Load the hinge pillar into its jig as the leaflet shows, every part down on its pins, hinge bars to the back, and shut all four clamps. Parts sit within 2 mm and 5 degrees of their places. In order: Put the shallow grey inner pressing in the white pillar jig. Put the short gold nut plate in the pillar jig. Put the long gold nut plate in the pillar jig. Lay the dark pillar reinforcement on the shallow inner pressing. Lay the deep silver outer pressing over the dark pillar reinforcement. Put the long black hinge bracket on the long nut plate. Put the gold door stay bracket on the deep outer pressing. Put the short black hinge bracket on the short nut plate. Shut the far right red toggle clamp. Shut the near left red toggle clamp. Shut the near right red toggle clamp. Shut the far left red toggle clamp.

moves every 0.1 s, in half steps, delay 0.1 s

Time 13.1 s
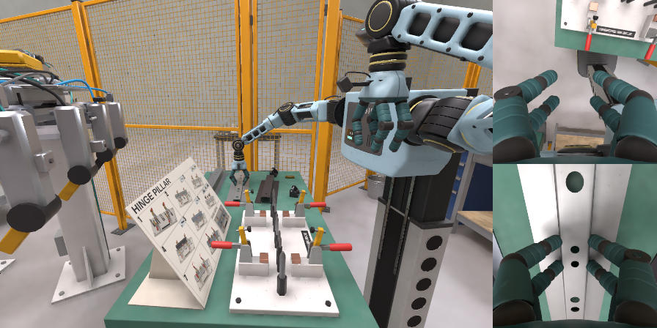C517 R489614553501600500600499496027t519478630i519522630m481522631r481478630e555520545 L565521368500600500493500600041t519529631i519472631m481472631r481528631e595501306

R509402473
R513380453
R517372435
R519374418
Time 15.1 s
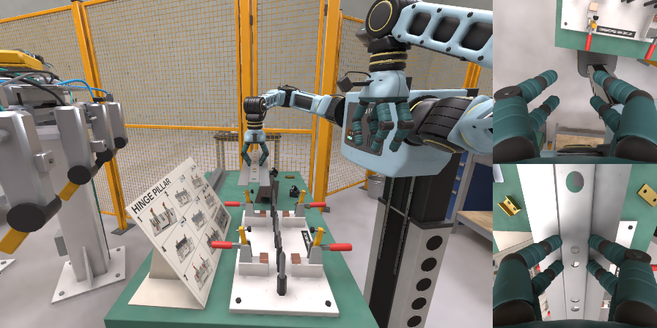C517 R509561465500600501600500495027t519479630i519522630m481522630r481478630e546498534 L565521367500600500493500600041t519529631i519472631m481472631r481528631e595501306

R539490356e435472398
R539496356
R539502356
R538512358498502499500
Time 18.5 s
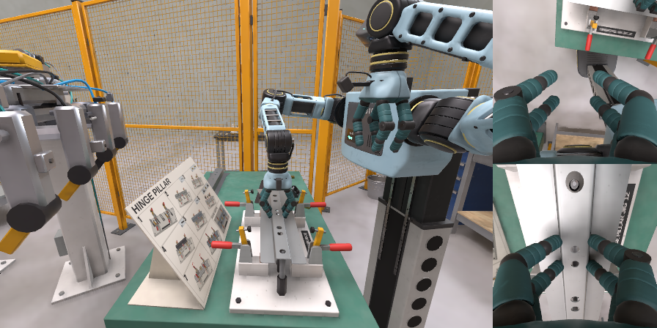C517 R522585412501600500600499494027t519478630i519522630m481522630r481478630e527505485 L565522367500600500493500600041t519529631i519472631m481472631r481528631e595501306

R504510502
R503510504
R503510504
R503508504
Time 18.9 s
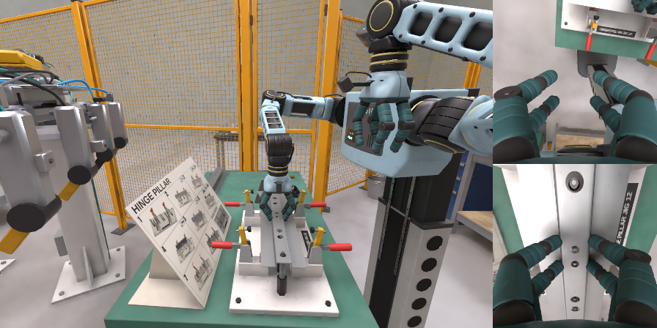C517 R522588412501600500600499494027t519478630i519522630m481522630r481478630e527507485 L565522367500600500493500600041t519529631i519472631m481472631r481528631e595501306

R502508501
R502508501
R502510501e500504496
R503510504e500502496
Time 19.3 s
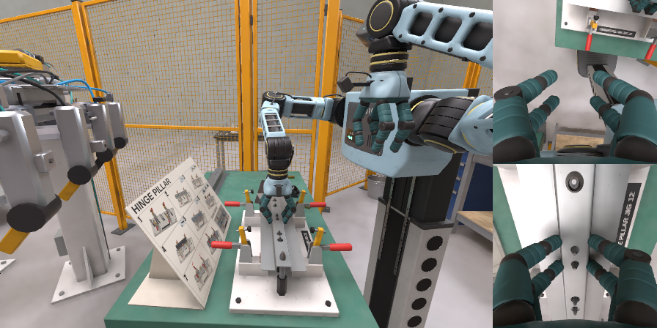C517 R522590412501600500600499494027t519478630i519522630m481522630r481478630e527508484 L565522367500600500493500600041t519529631i519472631m481472631r481528631e595501306

R503510504e500502496
R504508502e500504496
R504508502e500504496
R504508502
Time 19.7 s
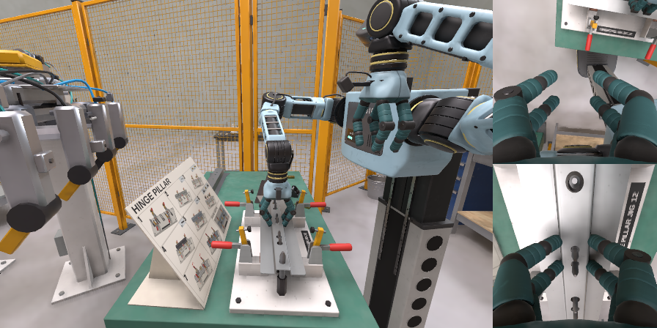C517 R522592412501600500600499494027t519478630i519522630m481522630r481478630e527508483 L565522367500600500493500600041t519529631i519472631m481472631r481528631e595501306

R504508502
R503510504t500528487m500456469r500544470
R503510504
R503510504
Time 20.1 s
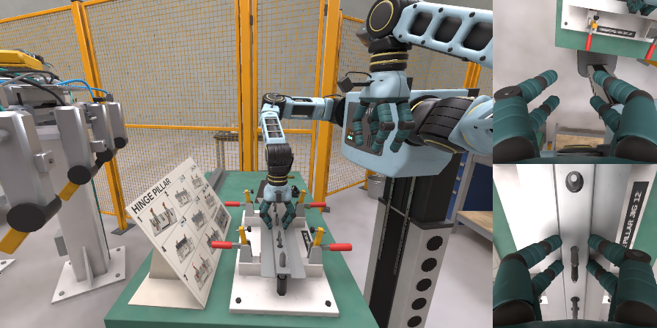C517 R522595412501600500600499494027t519478630i519522630m481522630r481478630e527510483 L565522367500600500493500600041t519529631i519472631m481472631r481528631e595501306

R504508502
R504508502
R504508502
R504508502
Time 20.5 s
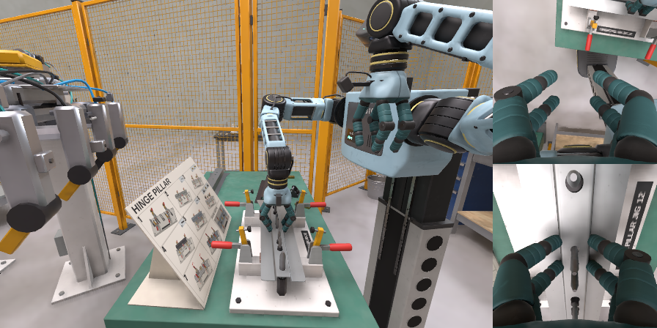C517 R522597412501600500600499494028t519478630i519522630m481522630r481478630e527511482 L565522367500600500493500600041t519529631i519472631m481472631r481528631e595501306

hold
hold
hold
R502494501
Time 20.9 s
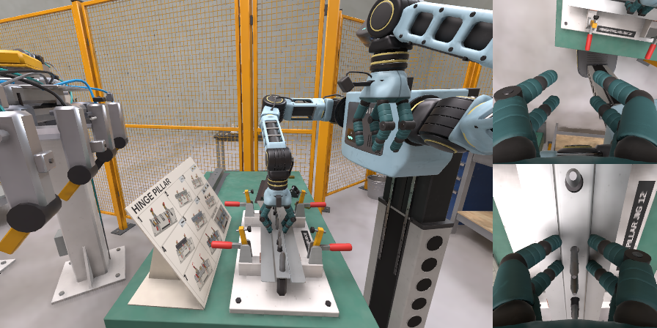C517 R522598412500600500600499494028t519478630i519522630m481522630r481478630e527511482 L565522367500600500493500600041t519529631i519472631m481472631r481528631e595501306

hold
hold
hold
hold
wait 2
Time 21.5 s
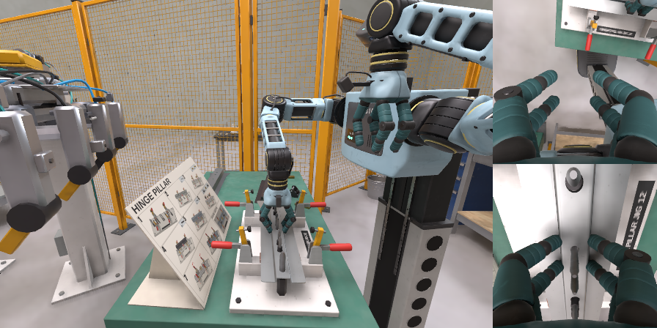C517 R522598412501600500600499494028t519478630i519522630m481522630r481478630e527511482 L565522367500600500493500600041t519529631i519472631m481472631r481528631e595501306

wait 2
R503498504t500515495i500475489m500474488r500526489
Rt500499500i500499500m500499500r500499500
Rt500498500i500502500m500502500r500498500
Rt500496500i500504500m500504500r500496500
Rt500495500i500506500m500506500r500495500
Rt500494500i500506500m500506500r500494500
Rt500496500r500496500
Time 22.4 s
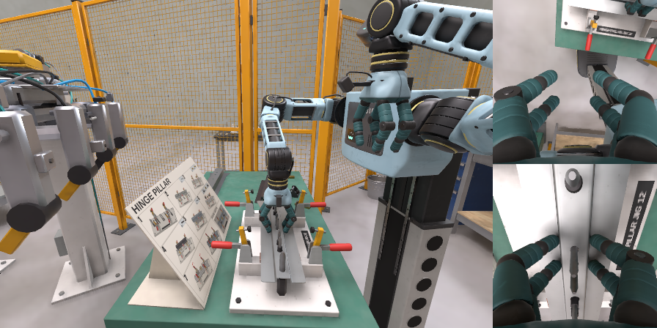C517 R522597412500600500600499494039t519472630i519527631m481527631r481473631e527511483 L565522367500600500493500600041t519529631i519472631m481472631r481528631e595501306

R502500501t500498500
R501494503t500500501
R502482505t500500501
R501458516500504500500t500502500i500496500m500496500r500504500
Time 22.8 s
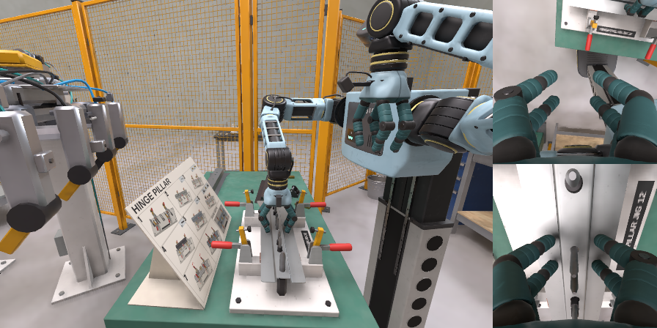C517 R522596413501600500600499494044t519470631i519530631m481530631r481470631e527511483 L565522367500600500493500600041t519529631i519472631m481472631r481528631e595501306

R501430534500508500500t500510498i500484497m500484497r500516497
R500410558500516500500t500505499i500493499m500493499r500507499
R502404586501522498500t500499501i500502501m500503501r500497501
R503408605501528498500r500492502
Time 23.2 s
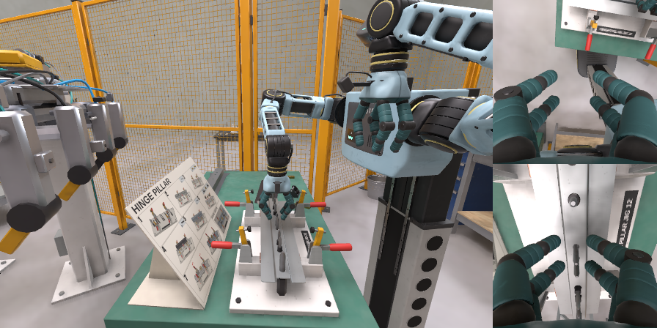C517 R522585420500600499599500487031t519475630i519522630m481522630r481478630e527503492 L565522367500600500493500600041t519529631i519472631m481472631r481528631e595501306

R504416621501532498500
R506426631501534498500
R508436636501536498500m500501500r500499500
R512448640503538499500i500501500e565478633
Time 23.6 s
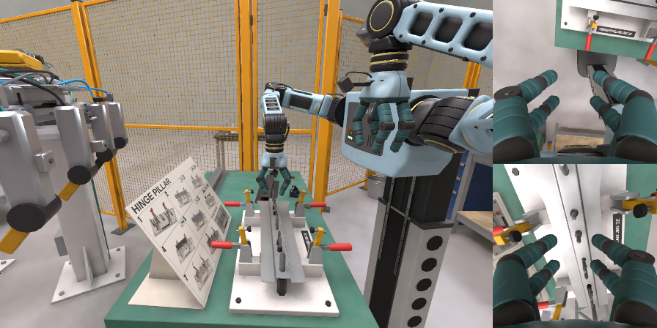C517 R522572439500600498595499470040t519472631i519528631m481528631r481472631e533496513 L565522367500600500493500600041t519529631i519472631m481472631r481528631e595501306

R515456644503540499500e578488631
R519464646503540499500e588502627
R520470647503540499500e599518624
R524478649504540497500e611532618
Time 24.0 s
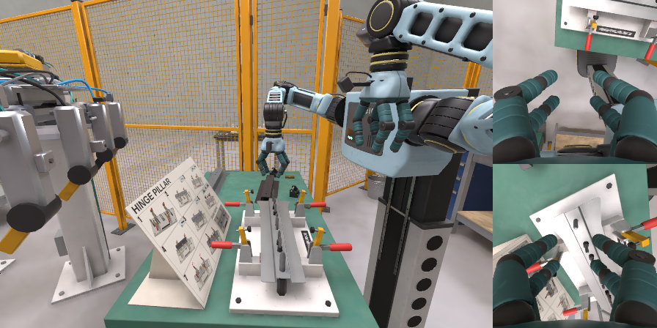C517 R524566462499600499587500450040t519472631i519528631m481528631r481472631e546496534 L565522367500600500493500600041t519529631i519472631m481472631r481528631e595501306

R526484649502542496500e622546608
R529490647502542496500
R532494646503542499500
R536500646503542499500
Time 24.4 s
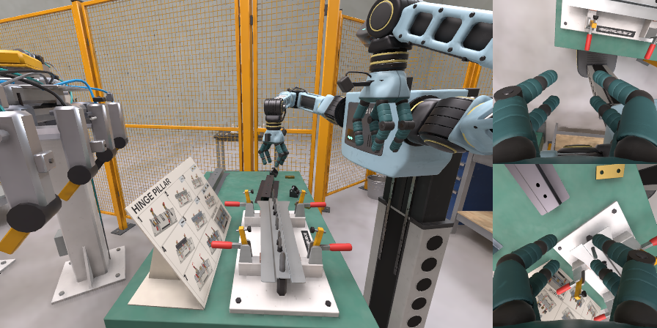C517 R528564485500600498573499432040t519472631i519528631m481529631r481472631e567505552 L565521367500600500493500600041t519529631i519472631m481472631r481528631e595501306

R539504645503542499500
R542510644504542497500
R545514643504542497500
R547520642504542497500
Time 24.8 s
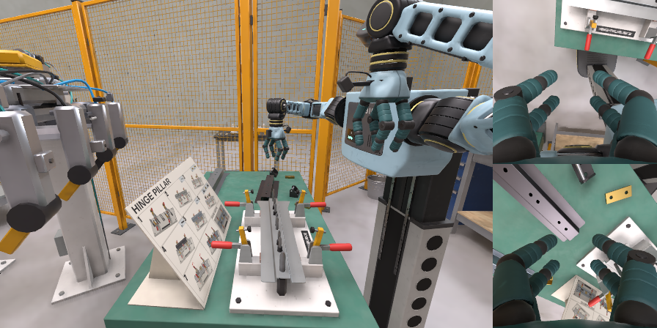C517 R533565508499600498556498417040t519472631i519528631m481529631r481471631e591521558 L565521367500600500493500600041t519529631i519472631m481472631r481528631e595501306

R550524641504542497500e630552482
R553528639504542497500e623522477
R556532638505542498500e615502472
R559536637505540498500
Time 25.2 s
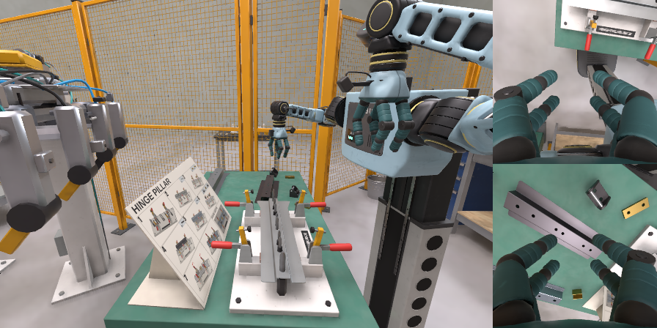C517 R541569530500600498536498407040t519472631i519528631m481529631r481471631e612528555 L565521367500600500493500600041t519529631i519472631m481472631r481528631e595501306

R562542636505540498500
R561550633504540500500e579508463
R562556630503538499500e566508466
R562564623503536499500e554512469
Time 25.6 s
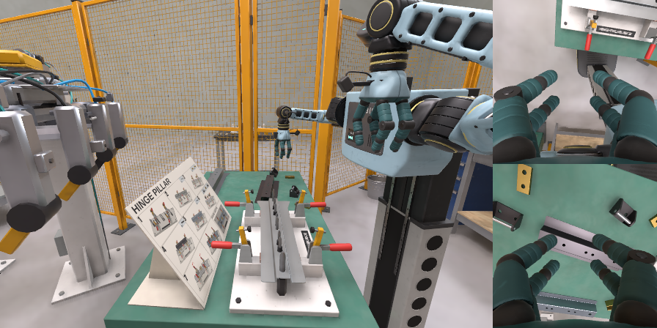C517 R549576551500600499515499401040t519472631i519528631m481529631r481471631e626529549 L565521367500600500493500600041t519529631i519472631m481472631r481528631e595501306

R564574617503536499500e543510472
R562584609504534497500e531512478
R559596601503532499500e519510485
R551602586503526499500e510500494
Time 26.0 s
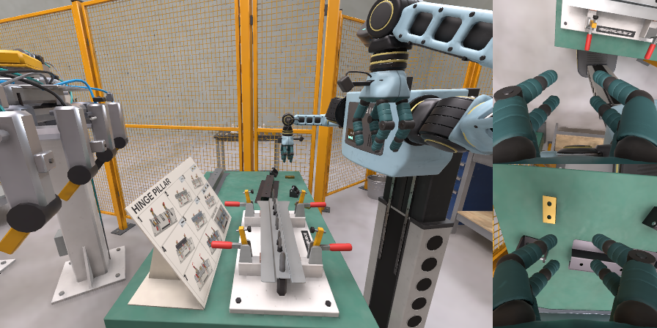C517 R559591570500600498495498400040t519472631i519528631m481529631r481471631e631530546 L566521367500600500493500600041t519529631i519472631m481472631r481528631e595501306

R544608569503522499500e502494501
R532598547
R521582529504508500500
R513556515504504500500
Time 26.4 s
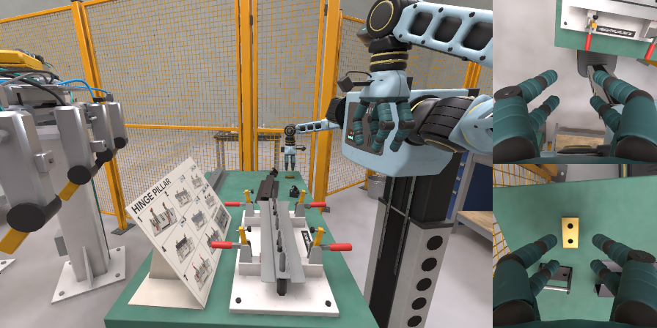C517 R564606578500600499487499401040t519472631i519528631m481529631r481471631e630530546 L565521367500600500493500600041t519529631i519472631m481472631r481528631e595501306

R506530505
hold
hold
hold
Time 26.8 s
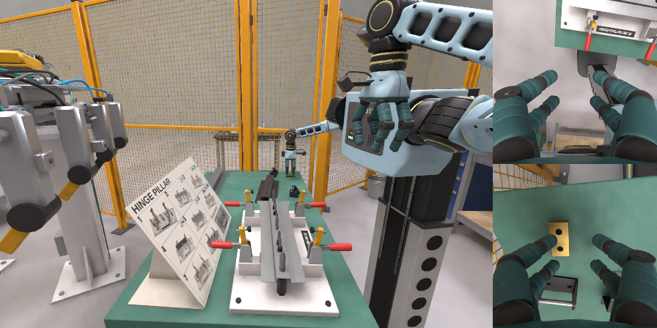C517 R564608578500600500486500401040t519472631i519528631m481529631r481471631e630530546 L565521367500600500493500600041t519529631i519472631m481472631r481528631e595501306

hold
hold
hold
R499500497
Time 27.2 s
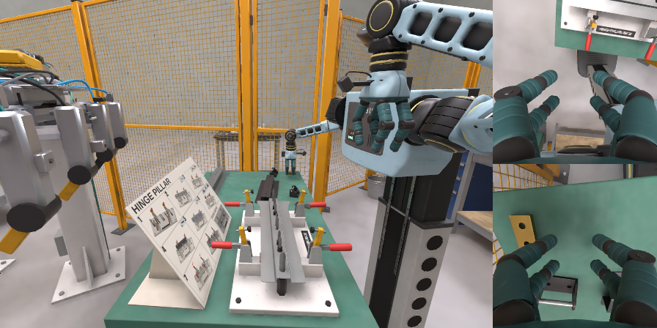C517 R565609578500600500486500401040t519472631i519528631m481529631r481471631e630530546 L565521367500600500493500600041t519529631i519472631m481472631r481528631e595501306

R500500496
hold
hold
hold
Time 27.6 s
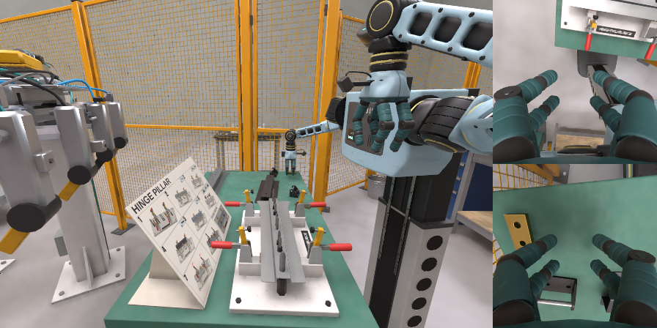C517 R564609578500600500486500401040t519472631i519528631m481529631r481471631e630530546 L565521367500600500493500600041t519529631i519472631m481472631r481528631e595501306

B500501500
B498510500
B494524500
B491536500
B490539501
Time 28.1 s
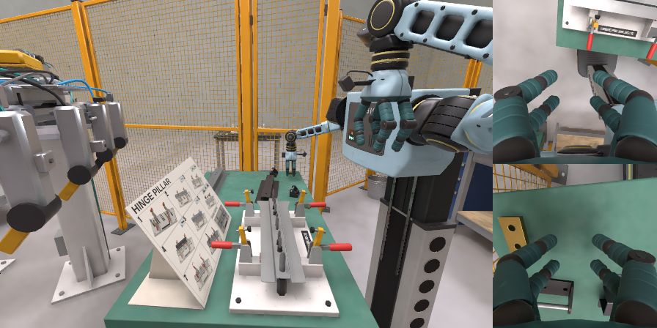C517 R566610573501600500486500401040t519472631i519528631m481529631r481471631e633530538 L567521363501600499493501600041t519529631i519472631m481472631r481528631e599501297

B492532501
B496517500
hold
hold
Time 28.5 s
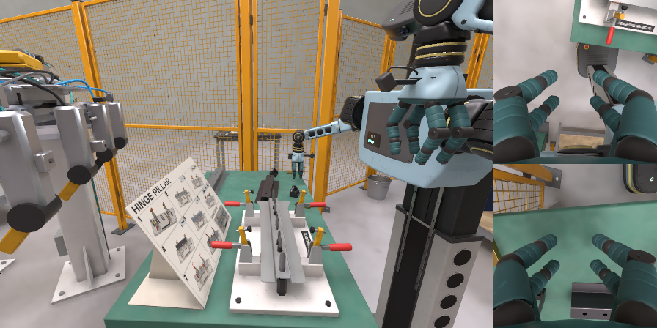C517 R571607559500600501486501401040t519472631i519528631m481529631r481471631e636531530 L573522348500600501493499600041t519529631i519472631m481472631r481528631e601501289

hold
hold
hold
hold
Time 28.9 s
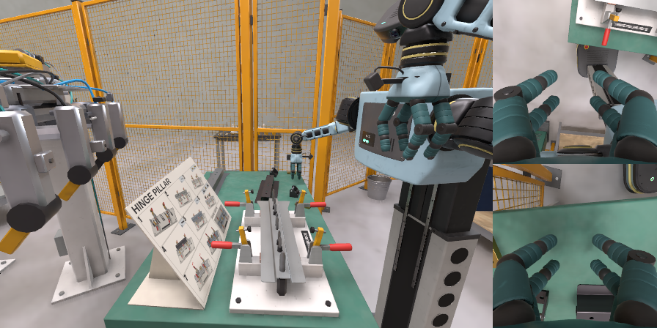C517 R570609561500600500486500401040t519472631i519528631m481529631r481471631e636530530 L572521351500600500493500600041t519529631i519472631m481472631r481528631e601501290

hold
hold
hold
hold
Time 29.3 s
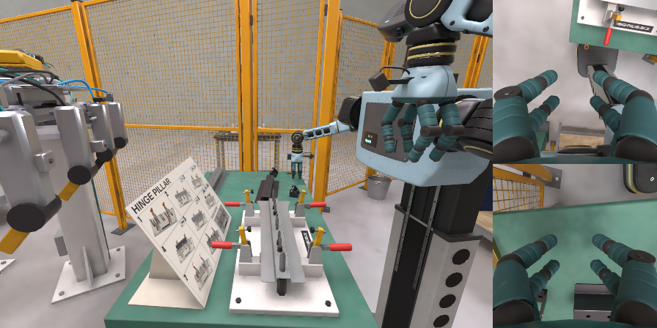C517 R570609562500600500486500401040t519472631i519528631m481529631r481471631e636530530 L571521351500600500493500600041t519529631i519472631m481472631r481528631e601501289

hold
R504486506502502505500e507488499
R505478521502506514500e515476496
R507476544504512527500e528468489
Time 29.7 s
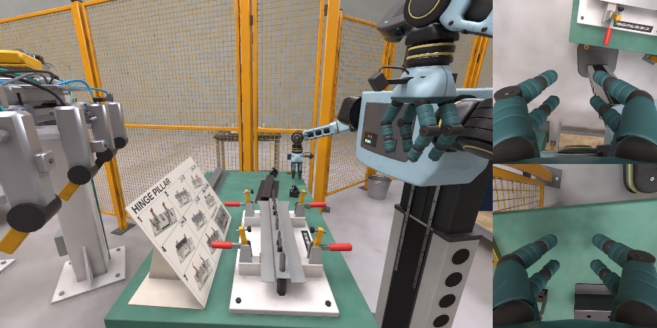C517 R570607562498600501485500401040t519472631i519528631m481529631r481471631e637529530 L571521351500600500493500600041t519529631i519472631m481472631r481528631e601501289

R510478565508516542500e537474480
R512486582512520553500e538480477
R513492594515524559500e538492472
R514496601519526561500e530506475
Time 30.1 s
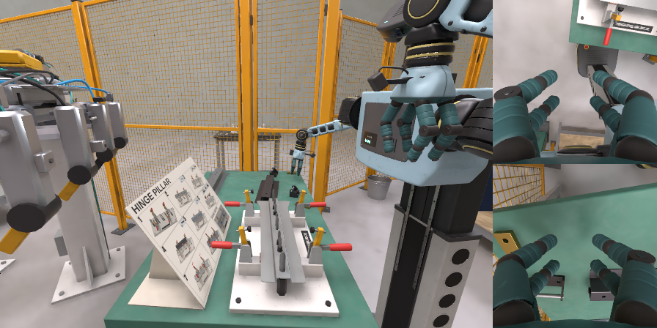C517 R571605574474596506476499403040t519472631i519528631m481529631r481471631e642525527 L572521351500600500493500600041t519529631i519472631m481472631r481528631e601501289

R516498602520526562500e527520473
R516500598522526558500e519534476
R515500590522524554500e512544477
R514500574521522542500e506548479
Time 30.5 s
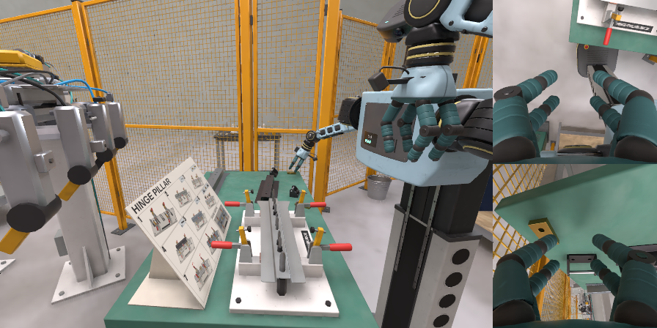C517 R572605588449584518465499406040t519472631i519528631m481529631r481471631e645530523 L572521351500600500493500600041t519529631i519472631m481472631r481528631e601501289

R512502553516516530500e503544481
R507502530511510519500
hold
hold
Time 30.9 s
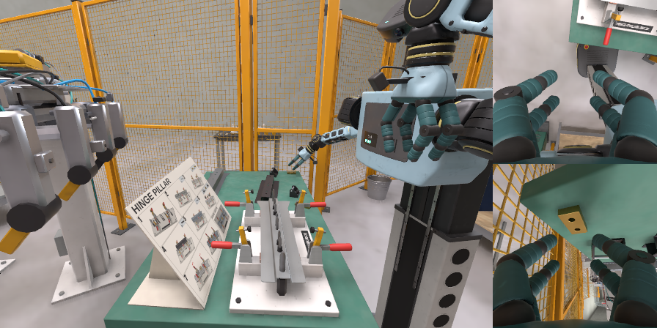C517 R573605597438573529458500409040t519472631i519528631m481529631r481471631e645535521 L572521351500600500493500600041t519529631i519472631m481472631r481528631e601501289

hold
hold
R500512500e496498504
R500526500500502500500e489502508
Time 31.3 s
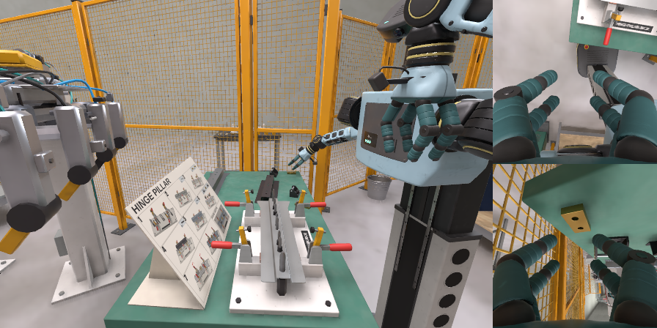C517 R573605597437572530457500410040t519472631i519528631m481529631r481471631e645536521 L572521351500600500493500600041t519529631i519472631m481472631r481528631e601501290

R500536500e487504509
R500538500e487508509
R501532498e489506508
R501526498t500506500i500495500m500495500r500505500e490506506
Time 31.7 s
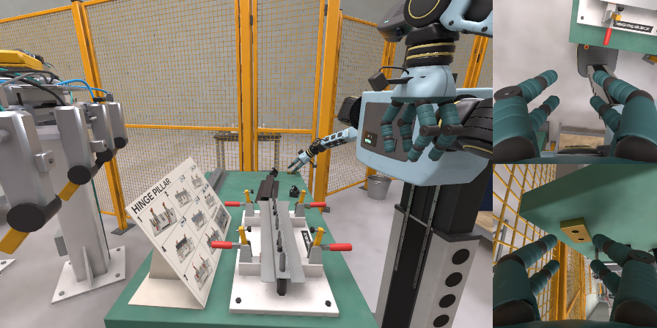C517 R573611597437572530456500410040t519472631i519528631m481528631r481472631e643537522 L572521351500600500493500600041t519529631i519472631m481472631r481528631e601501289

Re494502504
Rt500506500i500495500m500495500r500505500
Rt500505500i500495500m500495500r500505500
Ri500494500m500495500r500505500
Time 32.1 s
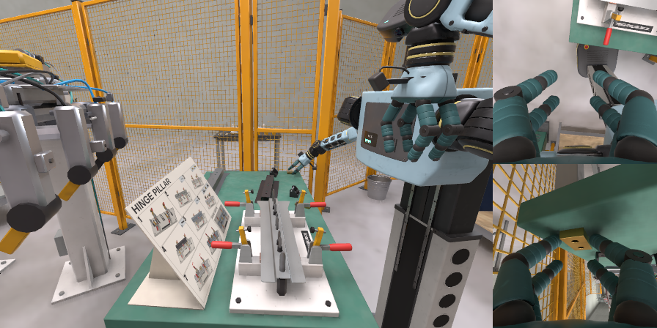C517 R573612597438572531456500410028t518479631i519523631m481522631r481478631e642537523 L572521351500600500493500600041t519529631i519472631m481472631r481528631e601501289

Rt500513496i500480494m500481494r500519494
Rt500522490i500467484m500469485r500531485
hold
R502502501t500513495i500476490m500491496r500509496
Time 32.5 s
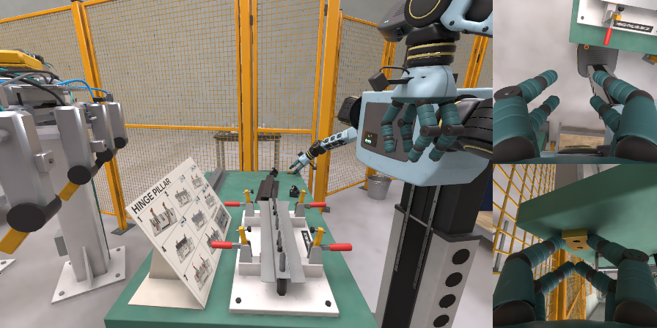C517 R573613597438572530456500410022t518483630i519521631m481505625r481495625e642537523 L572521351500600500493500600041t519529631i519472631m481472631r481528631e601501289

R504502491t500508497i500482493m500500501r500501500
R507500481t500505499i500487496m500504502r500496502e513486496
R511500474t500503499i500491497m500507502r500493502e519480494
R510500471t500503499i500494498m500505501r500495501e519476494
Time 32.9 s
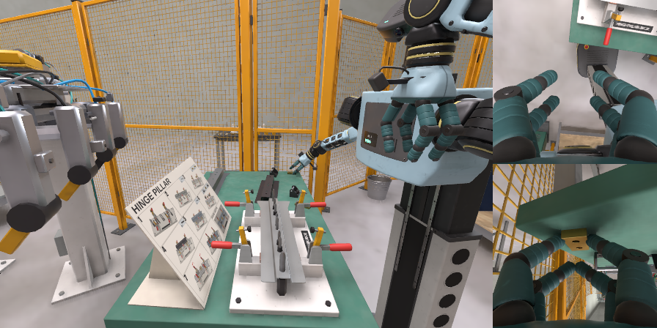C517 R574613595438572531456500410024t519481630i519521631m481509627r481491627e644535522 L572521351500600500493500600041t519529631i519472631m481472631r481528631e601501289

R508500479t500502499i500498499m500499500r500501500e513478496
R504498487t500500499i500501500m500497499r500503499e507482499
Rt500498500i500503500m500499499r500501499e501490503
Rt500496500i500505500m500503500r500497500
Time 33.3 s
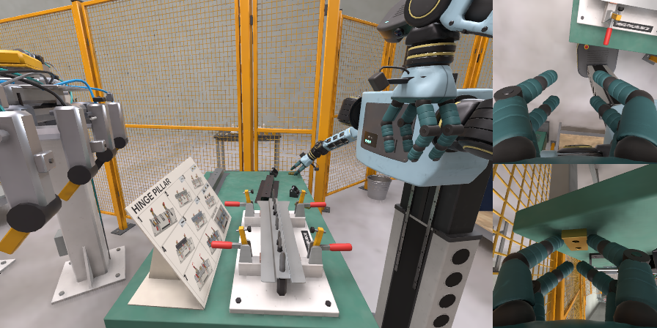C517 R575613592438572531456500410027t519479630i519522631m481509627r481491627e645533522 L572521351500600500493500600041t519529631i519472631m481472631r481528631e601501290

Rt500491500i500509500m500514502r500486502
Rt500493500i500505500m500516503r500484503
Rt500496501m500514503r500486503
R501496498m500509502r500491502
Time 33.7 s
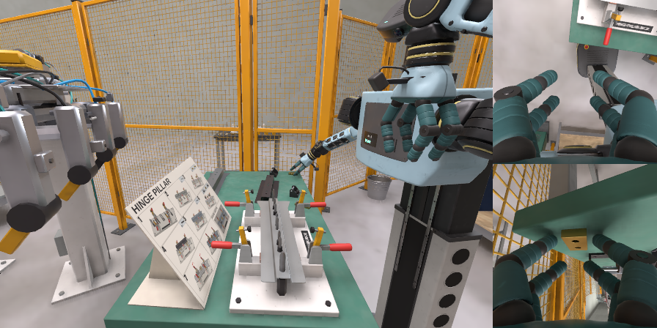C517 R574612592438572530456500410041t519471631i519529631m481524630r481476630e645532522 L572521351500600500493500600041t519529631i519472631m481472631r481528631e601501289

R500486500498498495500
R500476500495494488500m500503501r500497501e487450527
R496472500488488476500
R494474499483482462500
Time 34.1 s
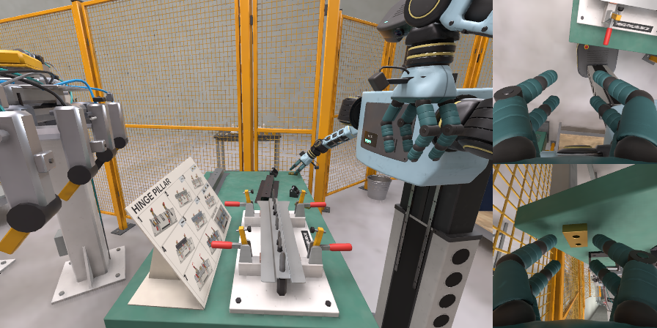C517 R575610593441576527458500409041t519471631i519529631m481528631r481472631e644526525 L572521351500600500493500600041t519529631i519472631m481472631r481528631e601501289

R489482499479478452500r500499500
R489490499479476445500
R487496498480476441500
R487500498482476437500
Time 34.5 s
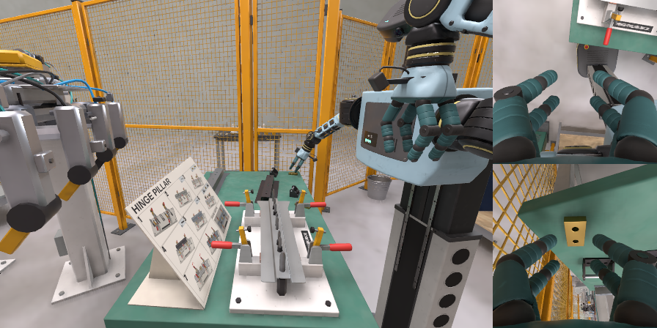C517 R574608592462592512470500405041t519471631i519529631m481528631r481472631e631513535 L572521351500600500493500600041t519529631i519472631m481472631r481528631e601501289

R487500498486476439500
R489500499488476443500
R492498498492482453500
R495498497495486466500
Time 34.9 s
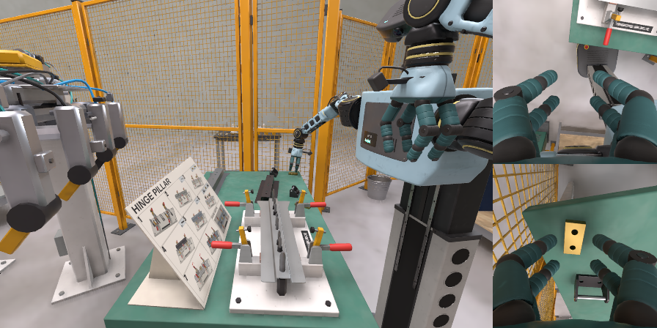C517 R572608592493600501483500401041t519471631i519529631m481528631r481472631e615510540 L571521351500600500493500600041t519529631i519472631m481472631r481528631e601501289

R499498497496492480500
R501498498498496490500
hold
hold
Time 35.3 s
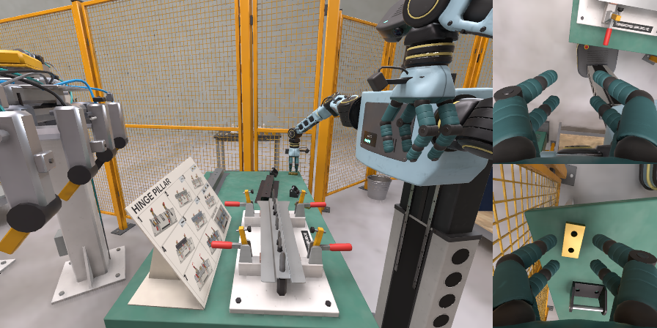C517 R572608592499600500486500401041t519471631i519529631m481528631r481472631e610510541 L571521351500600500493500600041t519529631i519472631m481472631r481528631e601501289

hold
R502498501500510500500e503504499
R502498501500522500500e503504499
R503498504500530500500
R504498502501530498500
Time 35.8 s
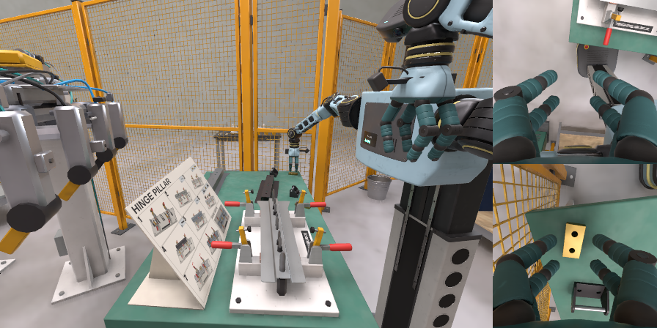C517 R572608592500600500480500402041t519471631i519529631m481528631r481472631e610511541 L571521351500600500493500600041t519529631i519472631m481472631r481528631e601501289

R502498501501522498500
hold
hold
hold
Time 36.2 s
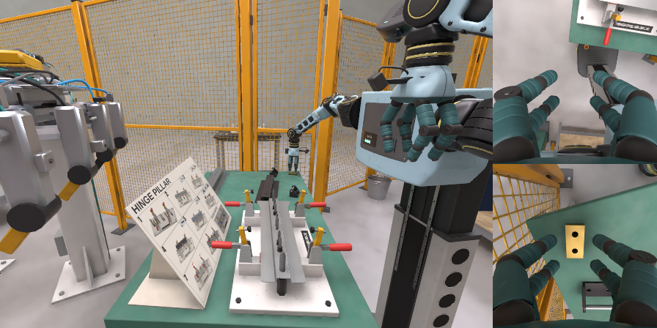C517 R572608593501600500468500405041t519471631i519529631m481528631r481472631e610511541 L571521351500600500493500600041t519529631i519472631m481472631r481528631e601501289

hold
R504512497499500502500
R504526497
R504536497
